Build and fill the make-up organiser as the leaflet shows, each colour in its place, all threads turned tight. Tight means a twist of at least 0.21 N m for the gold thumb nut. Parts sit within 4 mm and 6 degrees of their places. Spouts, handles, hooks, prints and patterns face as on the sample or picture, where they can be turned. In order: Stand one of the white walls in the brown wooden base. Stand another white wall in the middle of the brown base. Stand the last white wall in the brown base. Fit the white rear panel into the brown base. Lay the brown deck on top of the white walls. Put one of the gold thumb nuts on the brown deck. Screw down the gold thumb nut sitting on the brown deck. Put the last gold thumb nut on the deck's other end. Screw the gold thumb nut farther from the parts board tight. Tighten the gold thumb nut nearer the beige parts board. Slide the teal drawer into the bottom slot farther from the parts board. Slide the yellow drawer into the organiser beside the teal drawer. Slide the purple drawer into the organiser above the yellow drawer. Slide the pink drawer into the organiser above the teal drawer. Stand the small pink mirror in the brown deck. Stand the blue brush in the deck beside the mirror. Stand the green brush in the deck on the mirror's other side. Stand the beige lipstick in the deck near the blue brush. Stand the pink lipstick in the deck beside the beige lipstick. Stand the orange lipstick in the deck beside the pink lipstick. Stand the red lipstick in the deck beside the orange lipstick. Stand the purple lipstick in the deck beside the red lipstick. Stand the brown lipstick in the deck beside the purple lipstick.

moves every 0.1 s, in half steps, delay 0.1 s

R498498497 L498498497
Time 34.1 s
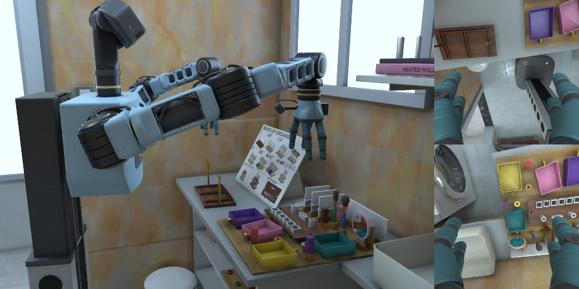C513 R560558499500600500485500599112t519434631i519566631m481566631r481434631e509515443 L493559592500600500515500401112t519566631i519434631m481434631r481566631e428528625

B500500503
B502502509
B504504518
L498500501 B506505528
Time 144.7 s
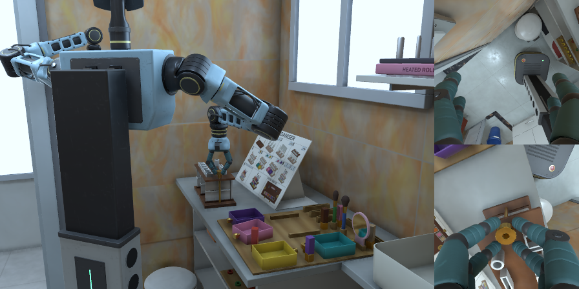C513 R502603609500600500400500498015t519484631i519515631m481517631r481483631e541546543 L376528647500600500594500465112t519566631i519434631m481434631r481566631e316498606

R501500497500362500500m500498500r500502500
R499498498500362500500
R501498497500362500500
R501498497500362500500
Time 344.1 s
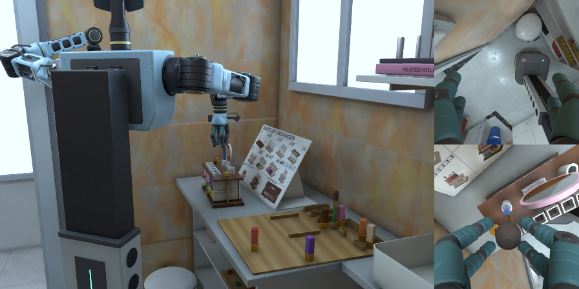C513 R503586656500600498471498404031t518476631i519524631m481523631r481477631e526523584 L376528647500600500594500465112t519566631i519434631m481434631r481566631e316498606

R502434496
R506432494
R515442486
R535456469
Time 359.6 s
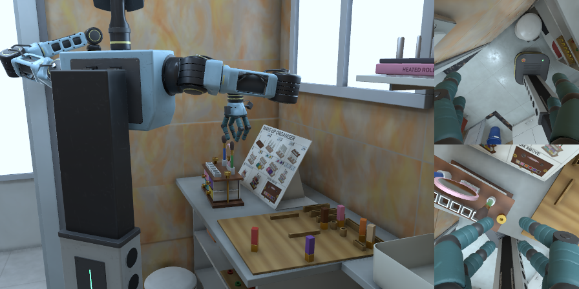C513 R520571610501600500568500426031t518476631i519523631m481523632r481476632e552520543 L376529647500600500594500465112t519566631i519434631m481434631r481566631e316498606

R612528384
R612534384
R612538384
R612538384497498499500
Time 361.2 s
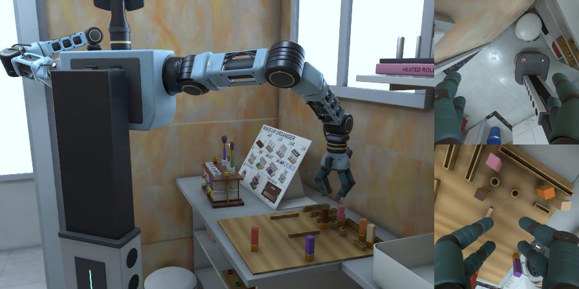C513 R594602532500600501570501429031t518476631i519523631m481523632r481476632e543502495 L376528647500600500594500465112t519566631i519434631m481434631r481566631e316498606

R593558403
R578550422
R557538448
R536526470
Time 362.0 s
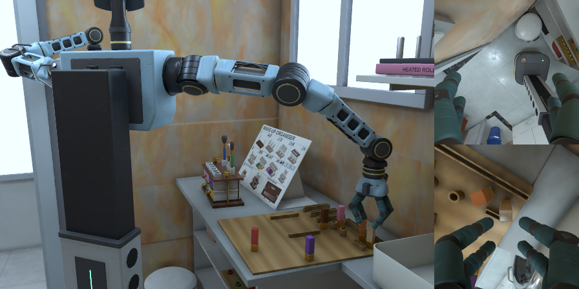C513 R612615514500600500571500430031t518476631i519523631m481523632r481476632e550515509 L377528647500600500594500465112t519566631i519434631m481434631r481566631e316498606

hold
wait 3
R496498500
R494498502
hold
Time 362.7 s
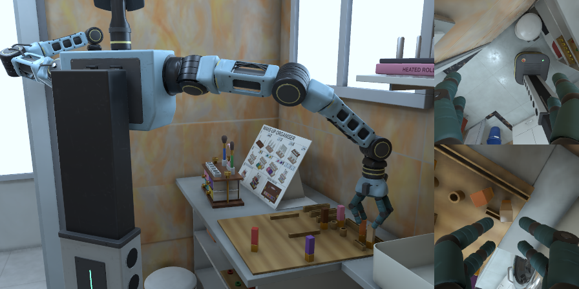C513 R612615514500600500571500430031t518476631i519523631m481523632r481476632e550515509 L377528647500600500594500465112t519566631i519434631m481434631r481566631e316498606

hold
R499498498
hold
Rt500502500i500498500m500499499r500502499
R501508497500498500500i500495499m500494499r500506499
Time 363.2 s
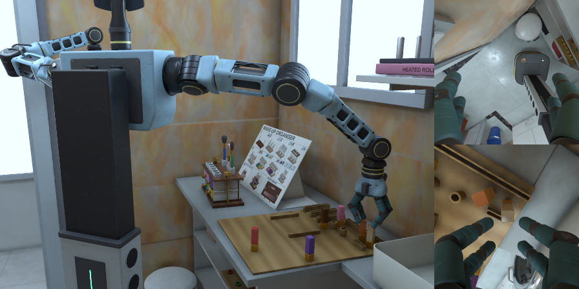C513 R612615514500600500571500429031t518476631i519523631m481523632r481476632e550515509 L377528647500600500594500465112t519566631i519434631m481434631r481566631e316498606

R501520497500496500500i500498500m500499500r500502500
R502528499t500502500i500496499m500496499r500504499
R502530499501496497500t500501500i500501500m500502500r500499500
R500526500
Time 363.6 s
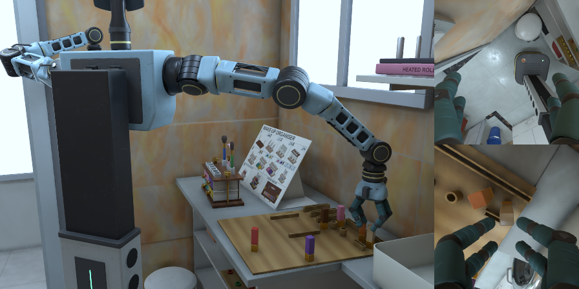C513 R612618514500600500572500431025t518479631i519520631m481520631r481480631e551517511 L377528647500600500594500465112t519566631i519434631m481434631r481566631e316498606

R498520497
R498510497500500500500
hold
R497500499
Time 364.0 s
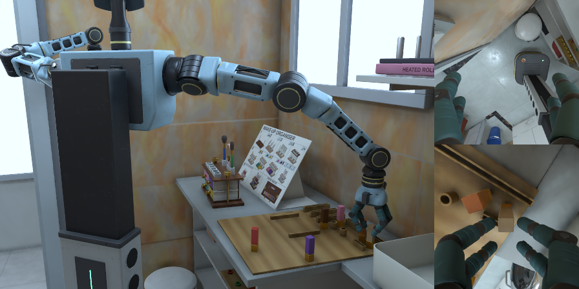C513 R613621514501600500573500431026t518479631i519521631m481522631r481479631e551520514 L377528647500600500594500465112t519566631i519434631m481434631r481566631e316498606

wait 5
R498498497
hold
hold
R499498498
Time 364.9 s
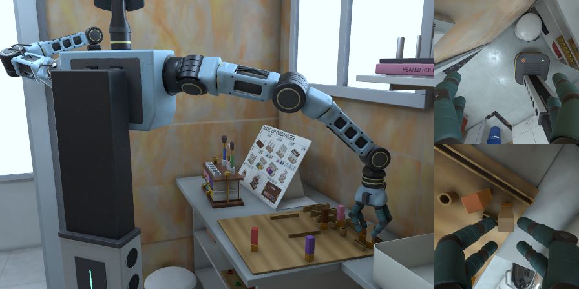C513 R612622514501600500573500431026t518479631i519521631m481522631r481479631e551520514 L377528647500600500594500465112t519566631i519434631m481434631r481566631e316498606

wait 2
Rt500503500i500498500m500497500r500503500
Rt500504500i500496500m500496500r500504500
Rt500504500m500496500r500504500
Rt500504500i500496500m500496500r500504500
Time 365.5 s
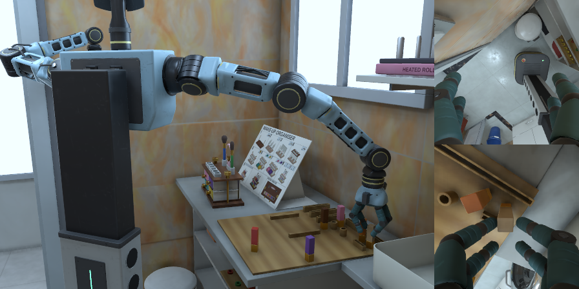C513 R613622514501600500573500431021t518482631i519519631m481519631r481482631e551520514 L377528647500600500594500465112t519566631i519434631m481434631r481566631e316498606

Rt500504500i500496500m500496500r500504500
Rt500504500m500496500r500504500
Rt500499500i500501500m500496500r500504500
Rm500496500r500504500
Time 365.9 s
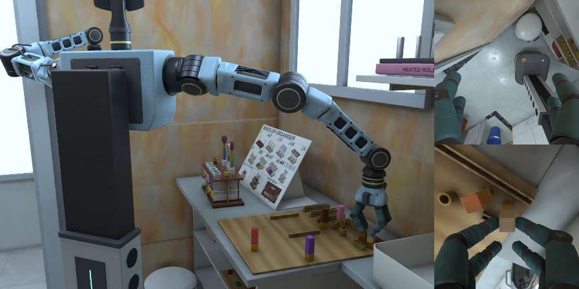C513 R613622514501600500573500431016t518485631i519517631m481515631r481486631e551520514 L377528647500600500594500465112t519566631i519434631m481434631r481566631e316498606

Rm500496500r500504500
Rm500496500r500504500
Rm500496500r500504500
Rm500496500r500504500
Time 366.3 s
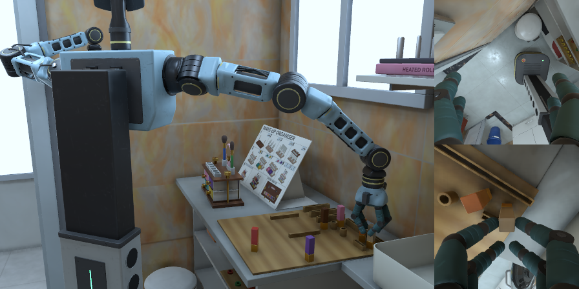C513 R613622514501600500573500431019t518483631i519518631m481510631r481490631e551520514 L377528647500600500594500465112t519566631i519434631m481434631r481566631e316498606

Rm500496500r500499500
Rt500503499i500496499m500497499r500503499
Rt500502500i500498500m500498500r500502500
Rt500504500i500496500m500497500r500504500
Rt500501500i500497499m500497499r500503499
Rt500504498i500492497m500492496r500507496
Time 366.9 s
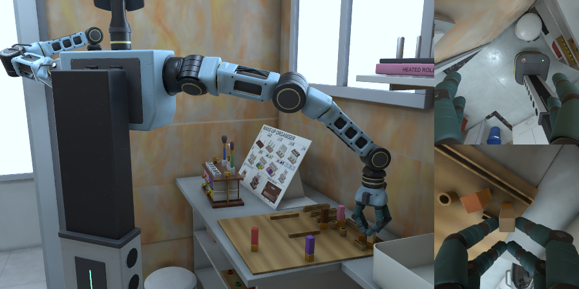C513 R613622514501600500573500431017t518484631i519517631m481507631r481493631e551520514 L377528647500600500594500465112t519566631i519434631m481434631r481566631e316498606

Rt500507497i500487495m500488494r500512494
Rm500488494
Rt500508497m500488494
hold
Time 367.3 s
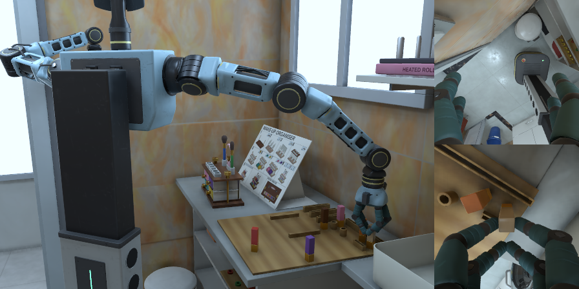C513 R613622514501600500573500431014t518485630i519516630m481505630r481494630e551520514 L377528647500600500594500465112t519566631i519434631m481434631r481566631e316498606

hold
R497484499
R497466499
R492434503
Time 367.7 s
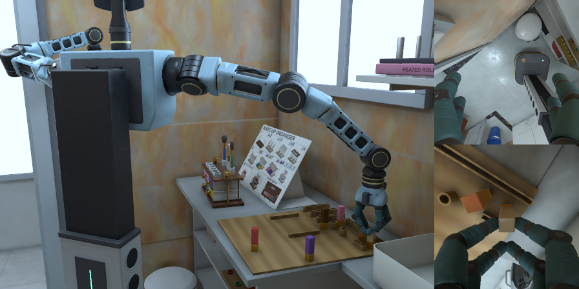C513 R613621514501600500573500431014t518485630i519516630m481505630r481494630e551520514 L377528647500600500594500465112t519566631i519434631m481434631r481566631e316498606

R484406512501500502500
R470384531501502502500
R454374551500504500500
R437382576499508498500e459446424
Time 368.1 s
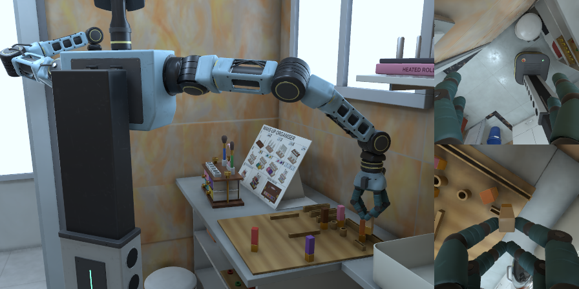C513 R611608516500600501572501431014t518485630i519516630m481505630r481494630e548510503 L377528647500600500594500465112t519566631i519434631m481434631r481566631e316498606

R421400595499510498500
R410426612500512500500
R401448620501514502500
R394466621501514502500
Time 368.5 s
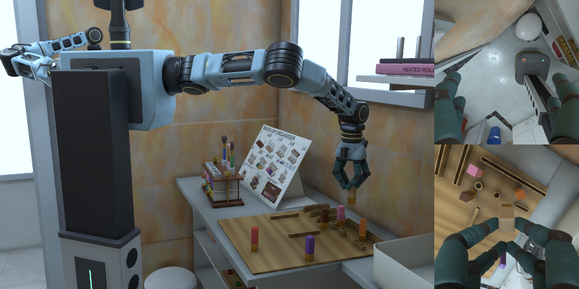C513 R599590531502600500569499427014t518485630i519516630m481505630r481494630e542501492 L376528647500600500594500465112t519566631i519434631m481434631r481566631e316497606

R389474620502514503500
R383476619502514503500e511504517
R379474615502514503500e515514519
R374472608501514502500
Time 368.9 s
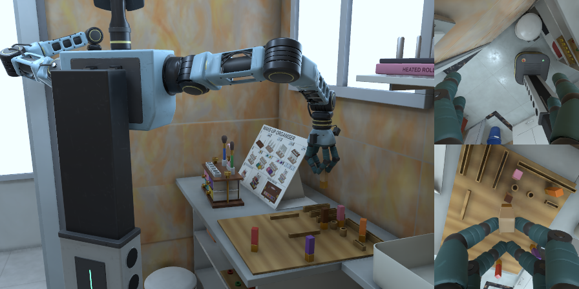C513 R582585551502600500562499422014t518485630i519516630m481505630r481494630e542500492 L377528647500600500594500465112t519566631i519434631m481434631r481566631e316498606

R371468603501514502500
R368468598501514502500
R366466594501514502500
R364464588501514502500
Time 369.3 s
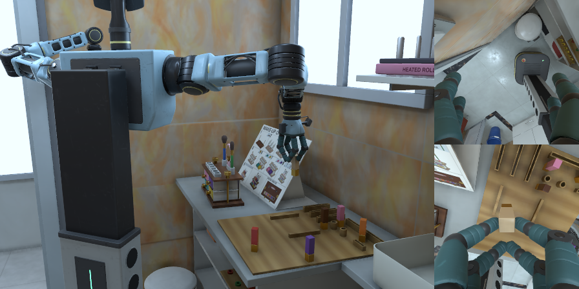C513 R561580570502600500556499417014t518485630i519516630m481505630r481494630e545503498 L376528647500600500594500465112t519566631i519434631m481434631r481566631e316498606

R364462584501514502500
R362460580501514502500
R362460580501514502500
R363462582501514502500
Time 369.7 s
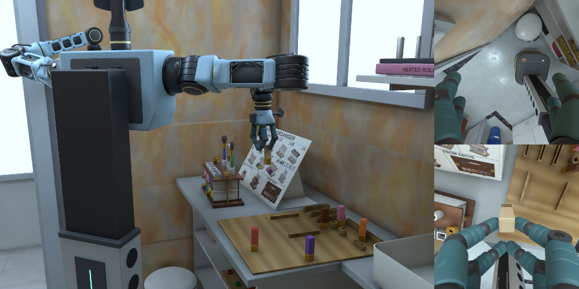C513 R538573585503600500549499413014t518485630i519516630m481505630r481494630e551509510 L376528647500600500594500465112t519566631i519434631m481434631r481566631e316498606

R366466587501514502500e510546647
R370474594501514502500e492540666
R375482602501514502500
R384494612501514502500
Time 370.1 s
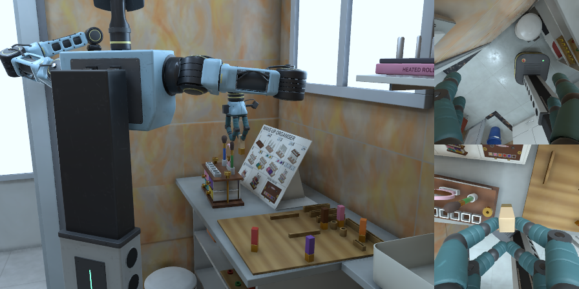C513 R516567600502600501541499409014t518485630i519516630m481505630r481494630e553517534 L376528647500600500594500465112t519566631i519434631m481434631r481566631e316498606

R393506620501514502500
R409522629501514502500
R425536635502514499500
R440552637503514501500
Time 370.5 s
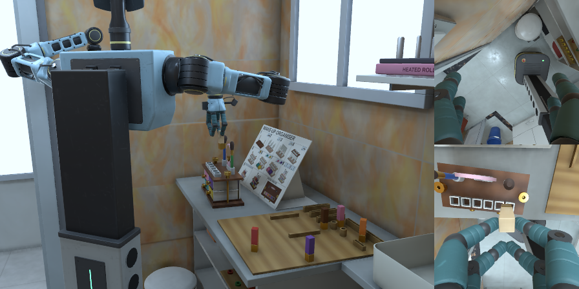C513 R497568621502600499533499406014t518485630i519516630m481505630r481494630e544522562 L376528647500600500594500465112t519566631i519434631m481434631r481566631e316498606

R451564633504514500500
R463574618504512500500
R471578596504510500500
R483570563
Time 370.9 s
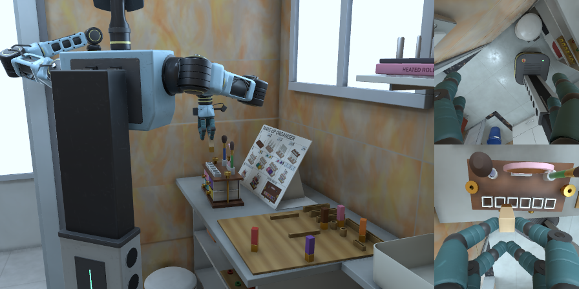C513 R488578644502600499526498403014t518485630i519516630m481505630r481494630e529526581 L376528647500600500594500465112t519566631i519434631m481434631r481566631e316498606

R493554533
R500532512
R506516501
hold
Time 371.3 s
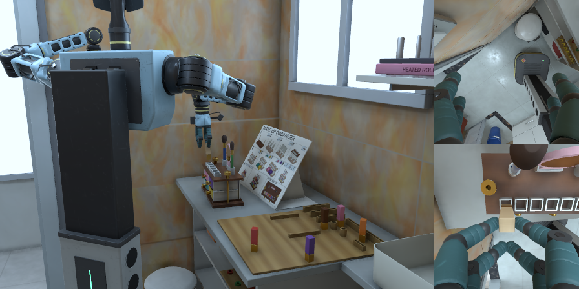C513 R485587653502600500523499403014t518485630i519516630m481505630r481494630e521529586 L376529647500600500594500465112t519566631i519434631m481434631r481566631e316498606

hold
hold
hold
hold
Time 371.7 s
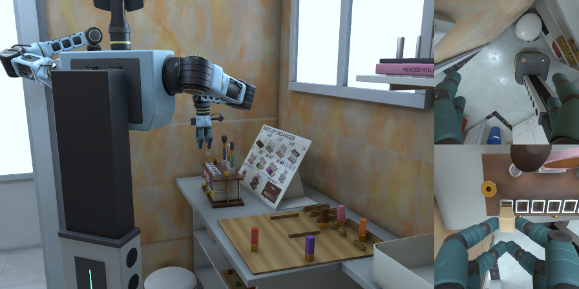C513 R485588653502600500523500403014t518485630i519516630m481505630r481494630e521529585 L376528647500600500594500465112t519566631i519434631m481434631r481566631e316498606

hold
R504500495
hold
hold
hold
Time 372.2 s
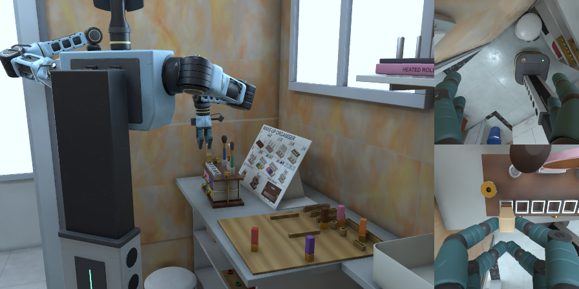C513 R486588653502600501523500403014t518485630i519516630m481505630r481494630e521529585 L376528647500600500594500465112t519566631i519434631m481434631r481566631e316498606

hold
R503502498498502501500
R502508499
R502510499
R501512497
R501512497499500498500
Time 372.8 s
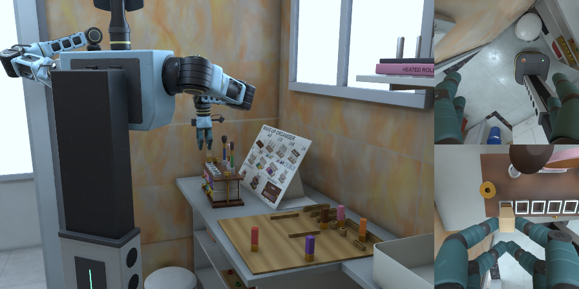C513 R486589653502600500522499403014t518485630i519516630m481505630r481494630e521530585 L376528647500600500594500465112t519566631i519434631m481434631r481566631e316498606

R501512497
R501510497500500500500
R501510497
R502512496
